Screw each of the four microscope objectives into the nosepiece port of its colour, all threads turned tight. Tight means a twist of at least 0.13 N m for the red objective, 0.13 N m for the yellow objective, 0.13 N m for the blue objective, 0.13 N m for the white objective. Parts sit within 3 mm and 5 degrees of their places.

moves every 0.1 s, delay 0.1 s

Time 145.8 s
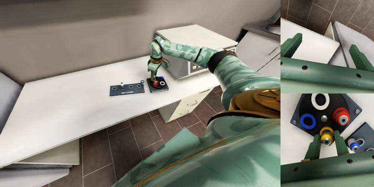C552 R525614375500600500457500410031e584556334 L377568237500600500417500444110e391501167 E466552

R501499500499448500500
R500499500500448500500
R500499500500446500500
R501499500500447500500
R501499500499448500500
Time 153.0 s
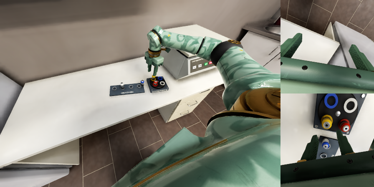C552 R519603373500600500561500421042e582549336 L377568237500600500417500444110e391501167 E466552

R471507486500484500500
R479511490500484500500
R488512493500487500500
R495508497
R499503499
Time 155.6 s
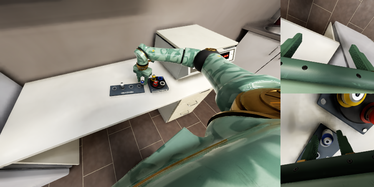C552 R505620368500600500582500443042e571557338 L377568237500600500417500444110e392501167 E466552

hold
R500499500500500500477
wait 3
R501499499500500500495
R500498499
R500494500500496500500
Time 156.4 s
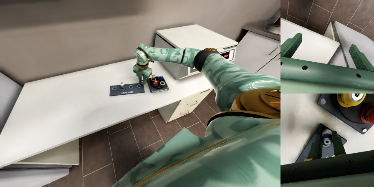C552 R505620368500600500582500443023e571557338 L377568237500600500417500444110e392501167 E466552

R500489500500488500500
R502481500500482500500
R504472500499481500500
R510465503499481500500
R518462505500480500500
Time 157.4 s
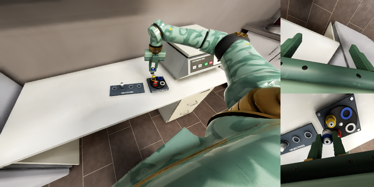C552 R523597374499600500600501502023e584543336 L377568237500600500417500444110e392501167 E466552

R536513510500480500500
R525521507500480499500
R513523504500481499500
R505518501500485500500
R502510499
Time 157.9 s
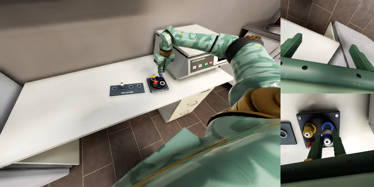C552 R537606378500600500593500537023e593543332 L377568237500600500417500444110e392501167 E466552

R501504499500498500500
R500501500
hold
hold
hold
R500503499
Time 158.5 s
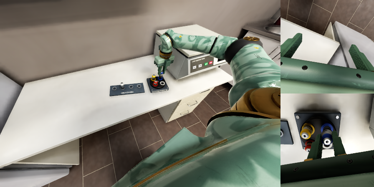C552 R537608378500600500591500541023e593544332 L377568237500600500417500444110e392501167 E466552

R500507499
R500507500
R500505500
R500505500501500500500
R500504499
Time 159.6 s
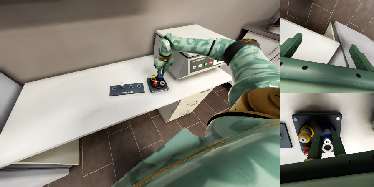C552 R537612378500600500594500534023e592546332 L377568237500600500417500444110e392501167 E466552

R500501499501546500500
R500501499501550500500e500501500
R500501499500551500500
R500501499500551500500
R500501499501551500500
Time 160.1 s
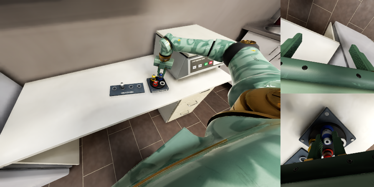C552 R537612378500600500589500453023e592547332 L377568237500600500417500444110e392501167 E466552

R500501499501551500500
R500501499501550500500
R500501499500550500500
R500501499500551501500
R500501499501552501500
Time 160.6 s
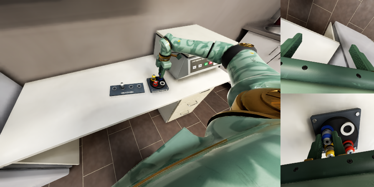C552 R537612378500600500517500401023e592550331 L377568237500600500417500444110e392501167 E466552

R500501499501551500500
R500501499501551500500
R500501499501547500500e500501500
R500501499500530500500
R500501499500511500500
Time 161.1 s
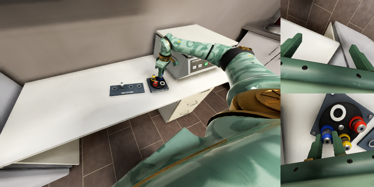C552 R537612378500600500431500427023e592552331 L377568237500600500417500444110e392501167 E466552

hold
hold
R500499500
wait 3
R500500500500493500510
R500501499500482500508
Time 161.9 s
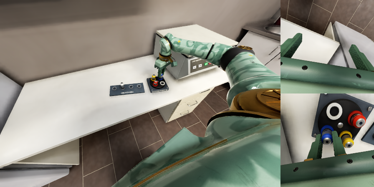C552 R537612378500600500425500433023e592551331 L377568237500600500417500444110e392501167 E466552

R500501499500467500500
R500500500500454500500
R500499500500447500500
R501499500500446500500
R501499499499447500500
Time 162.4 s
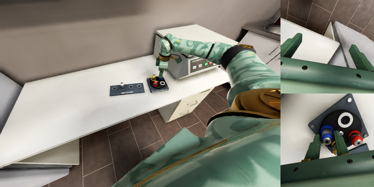C552 R537612378500600500491500400031e593550331 L377568237500600500417500444110e392501167 E466552

R500500499499446500500
R500500500500446500500
R500500500500446500500
R500499500500446500500
R500499499500445500500
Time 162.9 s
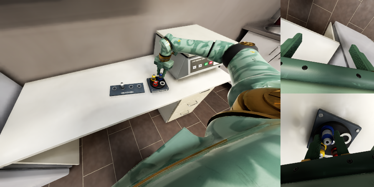C552 R537612378500600500579500438031e593548331 L377568237500600500417500444110e392501167 E466552

R501499499500446500500
R500500500500447500500
R500500500499447500500e498493502
R500499500499446500500
R500499500500445500500
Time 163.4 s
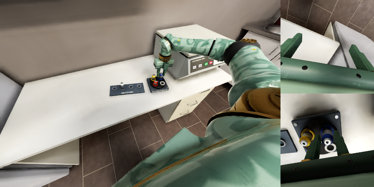C552 R537612378500600500594500533031e592546332 L377568237500600500417500444110e392501167 E466552

R500500499500446500500
R501500500500446500500
R501499500500446500500
R500499499499446500500
R500499499499445500500
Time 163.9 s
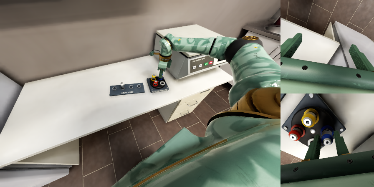C552 R537612378500600500523500597031e592544332 L377568237500600500417500444110e392501167 E466552

R500499500500445500500
R500500500500446500500
R500500500500446500500
R500500500499445500500
R501499499499445500500
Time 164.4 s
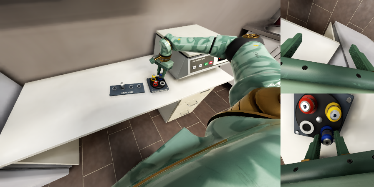C552 R537612378500600500430499572031e592543332 L377568237500600500417500444110e392501167 E466552

R501499499500445500500
R500499500500447500500e500493500
R500500500500450499500
R500499500500468500500
R500500499500488500500
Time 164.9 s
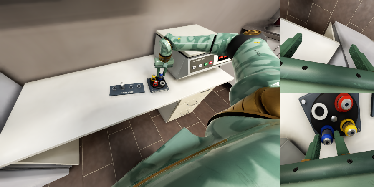C552 R537612378500600501401500485031e592540333 L377568237500600500417500444110e392501167 E466552

hold
hold
R500499500
hold
R501499500500504500489
R501500500500512500500
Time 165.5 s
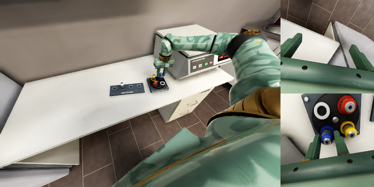C552 R537612378500600501402500481030e592540333 L377568237500600500417500444110e392501167 E466552

R500500499500525500500
R500500499500540500500
R500500499500550500500
R500500499500554500500
R500500499501554500500
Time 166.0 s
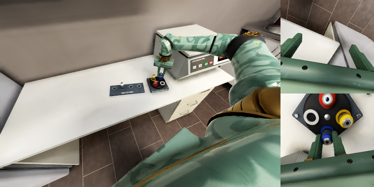C552 R537612378500600500411500545023e592541332 L377568237500600500417500444110e392501167 E466552

R500500500501554500500
R500500500501555500500
R500500500501555500500
R500500499501554501500
R500500499501554501500
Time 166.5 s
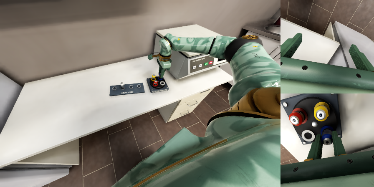C552 R537612378500600500490500600023e592543332 L377568237500600500417500444110e392501167 E466552

R500500499501554500500e500500500
R500500500501555500500
R500500500501555500500
R500500500501554500500
R500500499501554500500
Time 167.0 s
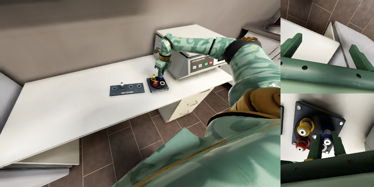C552 R537612378500600500579500562023e592545332 L377568237500600500417500444110e392501167 E466552

R500500499501553500500
R500500499501554500500
R500500499501554500500
R500500499500555500500
R500500499500554500500
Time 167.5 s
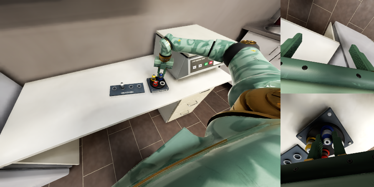C552 R537612378499600500594501467023e593547331 L377568237500600500417500444110e392501167 E466552

R500500499500554500500
R500500499500555500500e500500500
R500500499500554500500
R500500499501554500500
R500500499501555500500
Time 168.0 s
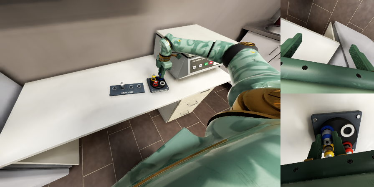C552 R537612378500600500524500403023e593548331 L377568237500600500417500444110e392501167 E466552

R500500499500555500500
R500500499500555500500
R500500499501554500500
R500500499501542500500
R500500499500521500500
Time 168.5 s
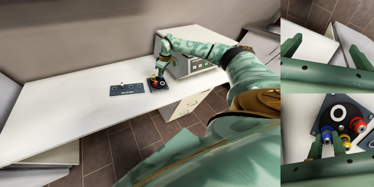C552 R537612378500600500432500427023e593551331 L377568237500600500417500444110e392501167 E466552

hold
hold
R500500499500492500510
R500500499500482500508
R500499500500466500500
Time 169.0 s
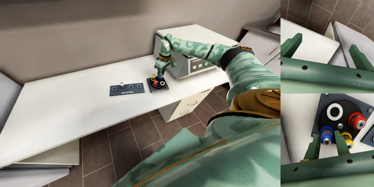C552 R537612378500600500430500429033e592552331 L377568237500600500417500444110e392501167 E466552

R500499501500453500500
R501499500500446500500
R501499500499446500500
R500499500499445500500
R500500500500446500500
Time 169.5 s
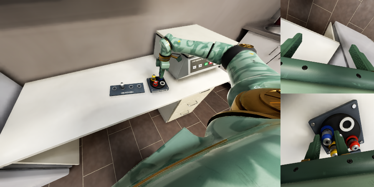C552 R537612378500600500511500401031e593550331 L377568237500600500417500444110e392501167 E466552

R500499499500447500500
R501499499500446500500
R500499500500446500500
R500500500499446500500e499493501
R500500500499445500500
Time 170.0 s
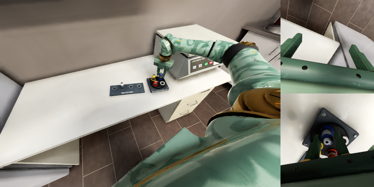C552 R537612378500600500589500455031e593548331 L377568237500600500417500444110e392501167 E466552

R500499500500445500500
R500500499500446500500
R500499500500446500500
R501499500500446500500
R501499499499445500500
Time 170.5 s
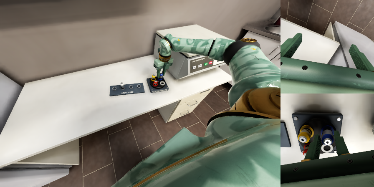C552 R537612378500600500586500551031e592546332 L377568237500600500417500444110e391501167 E466552

R500500499499446500500
R500500500500446500500
R500499500500446500500
R500499500499446500500
R500500499499445500500
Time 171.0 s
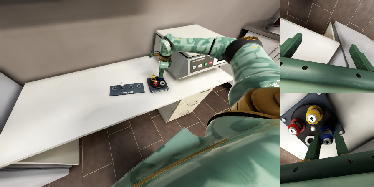C552 R537612378500600500503500600031e592544332 L377568237500600500417500444110e391501167 E466552

R500500500500446500500
R501499500500446500500e501493500
R501499500499446500500
R500499500499445500500
R500500500500446500500
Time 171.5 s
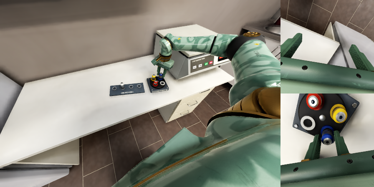C552 R537612378500600500417500555031e592541332 L377568237500600500417500444110e392501167 E466552

R500500499500447500500
R500499499500450500500
R500499500500468500500
hold
hold
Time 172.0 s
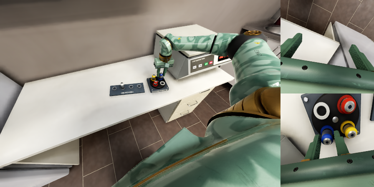C552 R537612378499600501402500481031e592540332 L377568237500600500417500444110e392501167 E466552

R500500499500500500500
R500500499500501500489
R500499500500508500500
R500499500500517500500
R500499500500533500500
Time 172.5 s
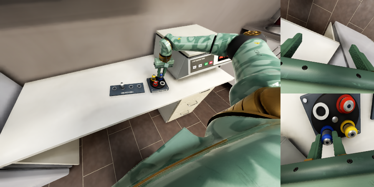C552 R537612378500600500401500489023e592540332 L377568237500600500417500444110e392501167 E466552

R500499500500547500500
R500499500500553500500
R500499500501554500500
R500499500501554500500
R500499500500554500500e501500499
